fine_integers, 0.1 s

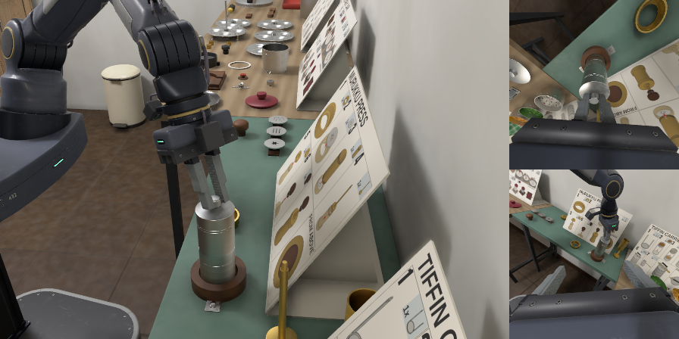R 315 -231 283, 78 45 -44, 61 -70 37, 110. L 615 -124 171, 32 -19 -93, 50 87 0, 17. Base. Camera 845 -669 567, -25 82 -51, 96 29 0
31478,-23140,28289,-23342,-12028,-16287,11000,61454,-12417,17063,7168,26788,-1383,1734,0,0,0

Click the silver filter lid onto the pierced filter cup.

31588,-23171,28283,-23345,-12046,-16296,11000,61447,-12364,17061,7205,26916,-1320,38,0,0,1
